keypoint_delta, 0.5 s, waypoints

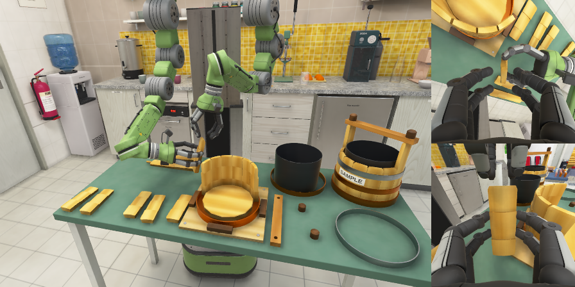R -86 436 827, 93 26 27, 28 1 -96, 38, tips 18 -27 146, 18 28 146, -18 27 146, -18 -27 146. L -55 352 836, -25 97 -6, -93 -26 -26, 34, tips 19 25 146, 18 -25 147, -18 -25 147, -18 25 147. Base. Camera 1370, -2 43 90, 100 4 0

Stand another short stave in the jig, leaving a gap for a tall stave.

R501500499503500487496500514t500509498i500488497m500486497r500514497 L492530496515504504485496496t500492501i500509500m500509500r500491500 B500500500
